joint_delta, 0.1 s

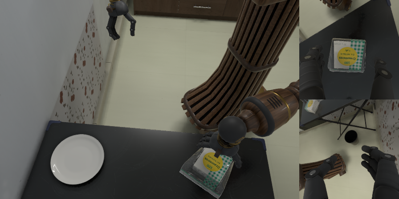R joints 19 9 81 48 -98 38, 560 -162 916, 2 62 -78, 84 -43 -32, 63, tips 0 -41 145, 23 40 146, 0 40 146, -23 40 146. L joints 4 40 82 44 -97 -65, 424 496 852, -15 -9 -99, -50 86 0, 126, tips 0 76 145, 23 -74 147, 0 -74 147, -23 -74 147. Torso joints 880. Camera 808 750 1713, -22 -53 -82, -93 37 1

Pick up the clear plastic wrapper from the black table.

R500500500500500499501t500500500i500501500m500501500r500501500 L501499498499501500500
